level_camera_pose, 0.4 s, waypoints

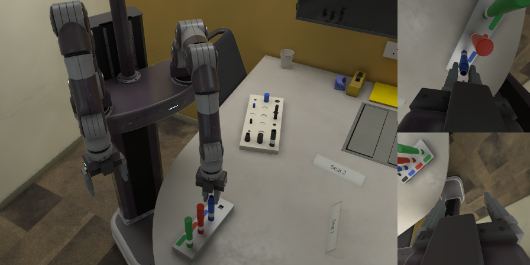R -283 866 776, 0 100 0, -84 0 -54, 94. L 28 1037 855, 1 100 -1, -96 1 29, 27. Base. Camera 1184, -1 65 76, 100 1 0
R429717444500600500416500446094 L507759464501600499404501529027 B500500500

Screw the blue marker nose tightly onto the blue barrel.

L507759464500600500415500447027
